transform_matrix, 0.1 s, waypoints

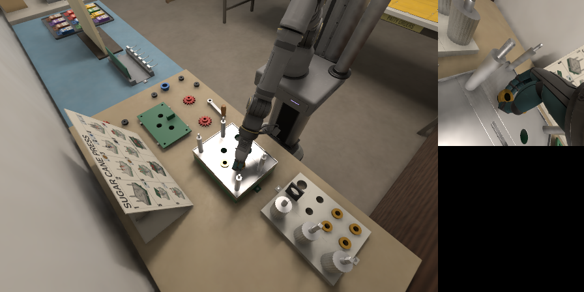R 512 134 82, -1 0 -100, 97 26 -1, 26, tips 12 18 104, 18 56 105, 3 57 105. Base. Camera 805 326 718, -38 -40 -83, -72 70 -1
matrix: -0.259 0.966 -0.005 0.512 0.966 0.259 -0.004 0.134 -0.002 -0.006 -1.000 0.082; gripper: 0.026; thumb: 0.012 0.018 0.104; index: 0.018 0.056 0.105; middle: 0.003 0.057 0.105
base: 0.000 0.000 0.000

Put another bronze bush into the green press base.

matrix: -0.259 0.966 -0.006 0.512 0.966 0.259 -0.004 0.134 -0.003 -0.007 -1.000 0.083; gripper: 0.011; thumb: 0.013 0.028 0.102; index: 0.017 0.051 0.104; middle: 0.004 0.052 0.104
